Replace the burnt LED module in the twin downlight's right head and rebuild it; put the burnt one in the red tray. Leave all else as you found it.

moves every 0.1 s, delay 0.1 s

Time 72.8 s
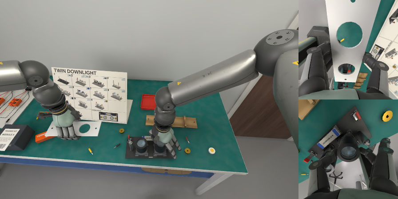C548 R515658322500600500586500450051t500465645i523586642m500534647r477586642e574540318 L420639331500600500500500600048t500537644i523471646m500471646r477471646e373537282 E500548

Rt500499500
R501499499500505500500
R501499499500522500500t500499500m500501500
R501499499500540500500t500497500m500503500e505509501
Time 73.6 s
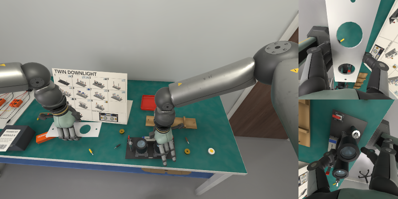C548 R515660322501600500528500404064t500459645i523592638m500541647r477594636e576546318 L420641331500600500500500600048t500537644i523471646m500471646r477471646e373538283 E500548

R500499499501550500500i500506495
R501500499501550500500i500505496r500504497
R501499499500551500500e505511499
R501499499500548500500t500502500m500498500r500501499
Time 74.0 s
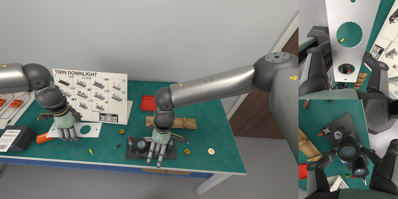C548 R515661322501600500464500407065t500458645i523600631m500541647r477601630e579553318 L420642331500600500500500600048t500537644i523471646m500471646r477471646e373538283 E500548

R501499499500531500500t500505500m500495500
hold
R501500498500502500500t500505500m500495500
Rt500505500m500495500
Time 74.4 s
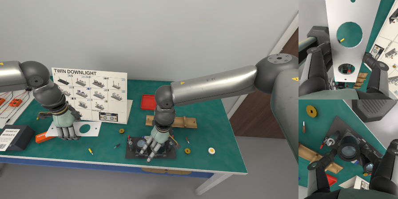C548 R515659322501600499426500433058t500461645i523601630m500537647r477601631e580554318 L420640331500600500500500600048t500537644i523471646m500471646r477471646e373537282 E500548

Rt500505500m500495500
Rt500505500m500500499
Rt500502499m500495499
Rt500506499i500499501m500488498r500499500
R501499499501496501500t500510498i500495504m500482496r500496504
R501499499501478501500i500492506m500482496r500493505
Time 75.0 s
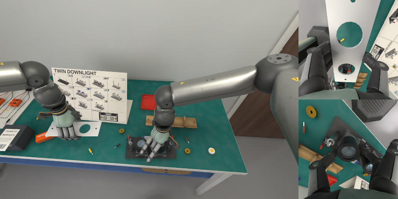C548 R515659322501600499426500433052t500465645i523601630m500535647r477600631e580554318 L420640331500600500500500600048t500537644i523471646m500471646r477471646e373537282 E500548

R501499500500460500500t500512498i500493505m500482496r500494505e494489502
R501499499500451499500i500493505r500493505
R501499500500449500500i500493504r500493504
R501499499500448500500i500493504r500495503
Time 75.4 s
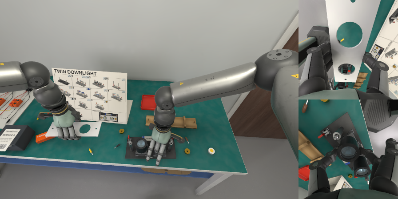C548 R515659322501600500466500406050t500465645i523593637m500534646r477592638e579551318 L420640331500600500500500600048t500537644i523471646m500471646r477471646e373537282 E500548

R501499499500449500500i500493504r500495503e493487501
R501499499500448500500i500493504r500494503
R501498499500448500500i500493504
R501499499500449500500e490486500
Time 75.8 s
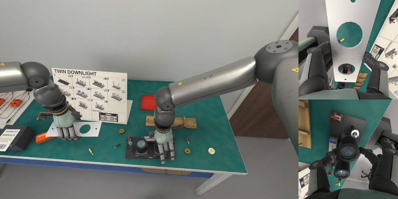C548 R515659322500600500533500405050t500465645i523585641m500534646r477586641e576545318 L420640331500600500500500600048t500537644i523471646m500471646r477471646e373537282 E500548

R501499499500452500500t500508499m500487498r500498501
R501498499500469500500t500503500i500501499m500495500r500501500
Rt500499500i500503498m500501500r500502499
hold
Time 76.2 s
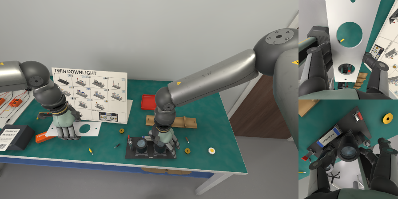C548 R515658322500600500588500452051t500465645i523580644m500534647r477582644e573540318 L420640331500600500500500600048t500537644i523471646m500471646r477471646e373537282 E500548

R501499499500505500500t500499500i500502499
R501500499500522500500m500501500
R501500499500540500500t500497500m500503500
R501499499500549500500t500494500i500507497m500506500r500506496
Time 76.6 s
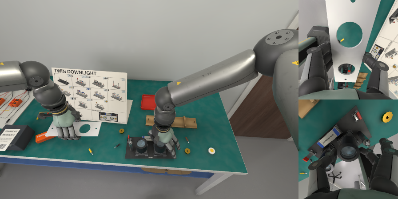C548 R515658322500600500585500447054t500463645i523582643m500536647r477583643e574541318 L420640331500600500500500600048t500537644i523471646m500471646r477471646e373537282 E500548

R502499499500552500500i500513492r500512492e506512500
R502500499500551500500i500513491m500502500r500513492
R501500499501551500500i500509493r500510493
R501500498501551500500i500508494r500508494
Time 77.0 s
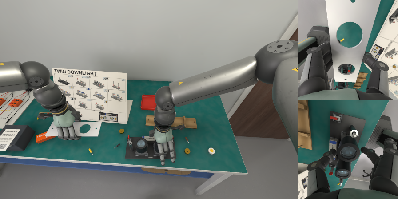C548 R515659322500600500520500402064t500458645i523594636m500541647r477594636e577547318 L420640331500600500500500600048t500537644i523471646m500471646r477471646e373537282 E500548

R501499499500551500500i500506495r500504496e504511500
R501499499500551500500r500504496
R500499499500548500500t500502500m500498500r500504497
R501500498500531500500t500505500m500495500
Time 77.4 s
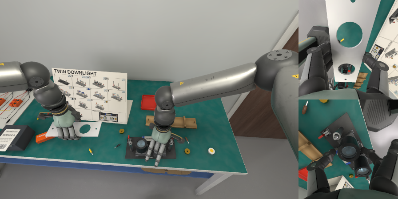C548 R515659322501600500447500415065t500458645i523602630m500541647r477598633e579552318 L420640331500600500500500600048t500537644i523471646m500471646r477471646e373537282 E500548

R502499499500511500500
R501499499t500505500m500495500
Rt500505500m500495500
Rt500505500m500500499
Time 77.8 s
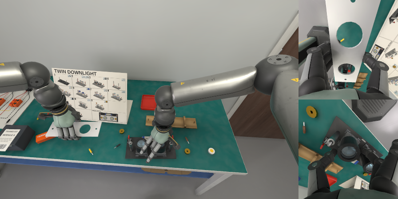C548 R515659322501600499426500433057t500462645i523602629m500537647r477602629e580554318 L420640331500600500500500600048t500537644i523471646m500471646r477471646e373537282 E500548

R501499499501496500500t500505500m500501500
R501499499501479500500t500502499m500496499
R500499499500460501500t500505498i500497503m500487498r500496503e496489502
R500499499499450500500t500509498i500494505m500481497r500494505
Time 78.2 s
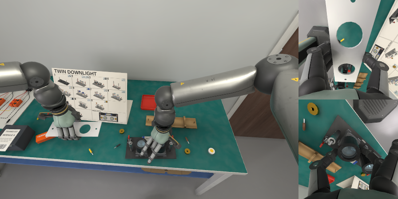C548 R515659322501600500435501424054t500465645i523602629m500537646r477602629e580554318 L420640331500600500500500600048t500537644i523471646m500471646r477471646e373537282 E500548

R501499499500448500500t500511498i500494505m500482497r500494505
R501499499500448500500t500512498i500494505m500482497r500494505
R501499500500448500500i500494505r500494505e491487501
R501499499500448500500i500493505r500493505
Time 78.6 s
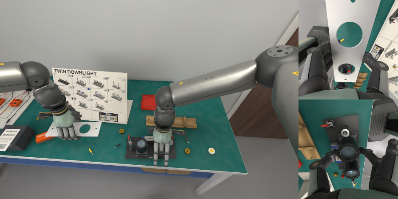C548 R515659322500600500504500400051t500465645i523597634m500534646r477596635e578548318 L420640331500600500500500600048t500537644i523471646m500471646r477471646e373537282 E500548

R501498499500448500500t500511498m500482496r500493504
R501499499500448500500
R501499499500452500500t500508498i500498501m500486497r500498501e491487500
R501498499500470500500t500503500i500501500m500495500r500502499
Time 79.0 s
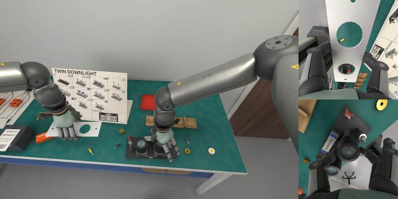C548 R515659322501600500566499425051t500466645i523590639m500534647r477588640e574543318 L420640331500600500500500600048t500537644i523471646m500471646r477471646e373537282 E500548

R501499499t500499500i500502499m500501500
Rr500502499
R502499499500505501500m500501500
R502499499500522500500t500499500
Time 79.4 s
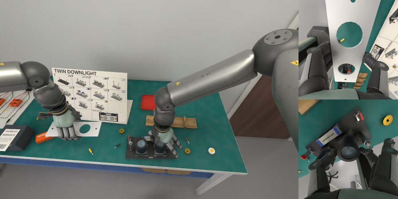C548 R515659322501600500588499453054t500464645i523591638m500536647r477590639e573540318 L420640331500600500500500600048t500537644i523471646m500471646r477471646e373537282 E500548

R501499499500541500500t500497500m500503500
R501500499501550500500t500493500i500503497m500505500r500504497e506513500
R501500499501551500500t500494500i500505496r500508494
R501499499500551500500t500497500i500509493m500502500r500509493
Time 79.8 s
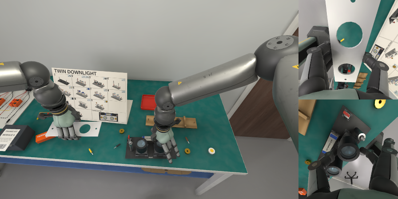C548 R515658322500600500555500416059t500461645i523591638m500538647r477591638e576543318 L420640331500600500500500600048t500537644i523471646m500471646r477471646e373537282 E500548

R501499499500551501500i500508493r500508494e506512500
R501500498500551500500i500506495r500505496
R501500498500551500500r500503497
R501501498500551500500i500504496
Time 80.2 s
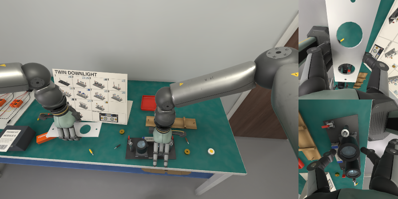C548 R515660322500600500482500402064t500458645i523599632m500540647r477601630e578551318 L420642331500600500500500600048t500537644i523471646m500471646r477471646e373538283 E500548

R501499500501547500500t500502500i500503497m500498500e504510499
R501499499501530500500t500505500i500502498m500495500r500503497
R501498499500511500500
Rt500505500m500495500
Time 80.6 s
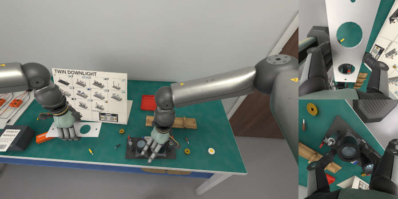C548 R515659322501600500427501432061t500460645i523600631m500539647r477598633e580554318 L420641331500600500500500600048t500537644i523471646m500471646r477471646e373538282 E500548

Rt500505500m500499500
Rt500505500
Rt500501500m500499500
Rt500503499i500502498m500491498r500504497
Rt500508498i500499501m500485497r500501500
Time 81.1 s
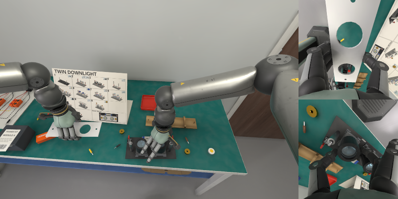C548 R515659322501600500426500433055t500464645i523600632m500537647r477598633e580554318 L420641331500600500500500600048t500537644i523471646m500471646r477471646e373538282 E500548

R500500499500497500500t500511498i500495504m500481496r500496503
R501499499500479500500i500493505r500492506
R501499499500459500500t500511498i500493505m500482496r500493505
R501499499500451500500i500493505r500497502e495488502
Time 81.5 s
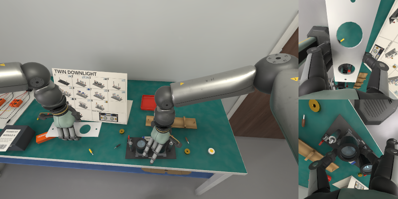C548 R515659322501600500435500424051t500465645i523595636m500534646r477594637e580554318 L420641331500600500500500600048t500537644i523471646m500471646r477471646e373538283 E500548

R501499499500449500500i500493504r500499500
R501499499500448500500i500493504
R501499499500448500500e493486501
R501499499500448500500i500494503
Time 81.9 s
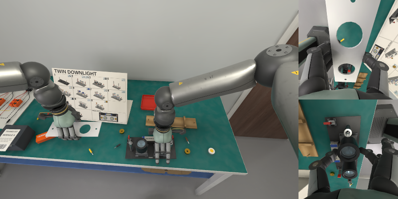C548 R515659322501600500514500401051t500465645i523586641m500534646r477585643e578548318 L420640331500600500500500600048t500537644i523471646m500471646r477471646e373537282 E500548

R501499499500448500500
R501499499500448500500
R501499499500452500500t500509499i500498501m500487498r500504498e492487500
R501499499500471500500t500503500i500501500m500496500r500501499
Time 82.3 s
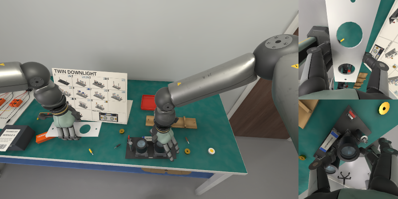C548 R515659322500600500579500438051t500465645i523581644m500534646r477584643e575543318 L420640331500600500500500600048t500537644i523471646m500471646r477471646e373538282 E500548

Rt500499500i500502499m500501500r500499500
hold
R501499499500504500500t500499500r500497502
R501499499500522500500t500499500m500501500r500499501
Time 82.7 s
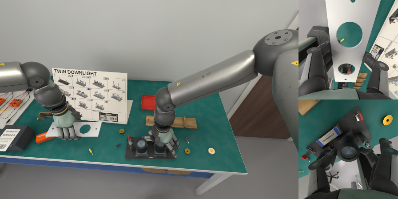C548 R515659322500600500588500452055t500463645i523582643m500536647r477583643e573540318 L420640331500600500500500600048t500537644i523471646m500471646r477471646e373537282 E500548

R501499499500540500500t500496500i500504498m500503500r500501500
R501500499500549501500t500494500i500509495m500505500r500510494
R501500499500551501500t500495500i500513491m500504500r500513491e508511500
R501500499500551500500t500497500i500512491m500502500r500509494
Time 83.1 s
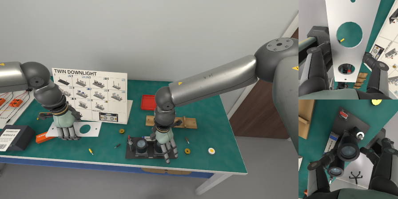C548 R515659322500600500547500412062t500460645i523588640m500539647r477588641e576545318 L420640331500600500500500600048t500537644i523471646m500471646r477471646e373538282 E500548

R501499499500551500500i500511492r500511491
R501500498500552500500r500508493
R501499499500551500500i500504497r500506495
R501499499500550500500r500505496e502510500
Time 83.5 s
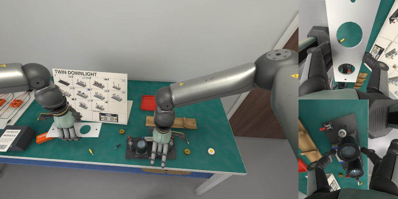C548 R515660322500600500472500404064t500458645i523601630m500540647r477599632e579551318 L420641331500600500500500600048t500537644i523471646m500471646r477471646e373538283 E500548

R502500499500547500500t500502500i500501499m500498500
R501499499501531500500t500505500m500495500
hold
R501499498500502500500t500505500m500495500
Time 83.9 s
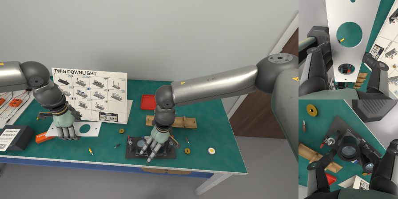C548 R515658322500600500426501433059t500460645i523601630m500538647r477603629e581553318 L420640331500600500500500600048t500537644i523471646m500471646r477471646e373537282 E500548

Rt500505500m500499500
R501500499t500505500
R501500499500496500500t500501500m500499500
R500499499500478500500t500503499i500501499m500492499r500499501
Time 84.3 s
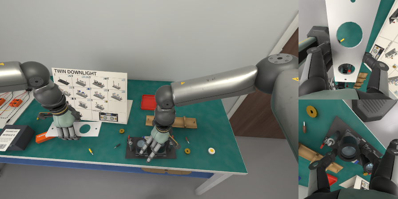C548 R515659322501600500426500433054t500464645i523601631m500537647r477603629e581554318 L420640331500600500500500600048t500537644i523471646m500471646r477471646e373537282 E500548

R500499499500460500500t500507498i500498502m500485497r500496503
R501499499500450500500t500511497i500494505m500482496r500493506e495487502
R501499499500448500500t500511498i500492506m500484497r500494505
R501499499500449500500t500512498i500492506m500483497r500494505
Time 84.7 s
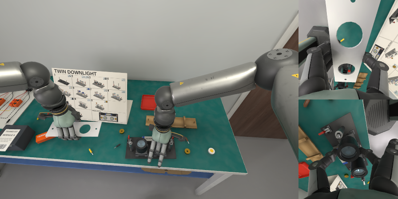C548 R515659322501600500467500406051t500465645i523599633m500534646r477599632e579551318 L420640331500600500500500600048t500537644i523471646m500471646r477471646e373537282 E500548

R501498499500449500500i500494504r500494505
R501498499500448500500i500493504r500493505e492486501
R501499499500448500500i500494504
R501499499500448500500i500494504
